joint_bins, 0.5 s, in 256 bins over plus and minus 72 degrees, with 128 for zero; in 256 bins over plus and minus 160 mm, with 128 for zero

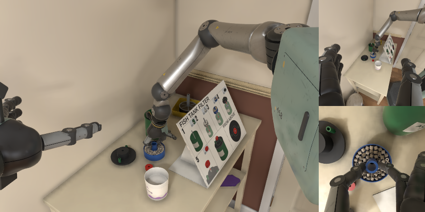R joints 75 65 -120 92 -43 -25 -102, 466 -500 881, 18 -24 -95, -80 -61 1, 21, tips 0 -21 145, 23 97 134, 0 18 146, -23 100 131. L joints 89 46 -66 82 -61 56 141, 580 86 1435, -15 -95 -29, -98 18 -7, 126, tips 0 76 145, 23 -74 147, 0 -74 147, -23 -74 147. Torso joints 920. Base. Camera 364 466 1713, 6 -84 -54, -100 -5 -3

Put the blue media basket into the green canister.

138 134 128 137 118 127 130 10 128 134 125 128 120 133 128 122 124 128 121 132 128 128 128 128 128 128 128 255 128 128 128 128 128 128 128 128 128 128 128 128 127 128 128 128
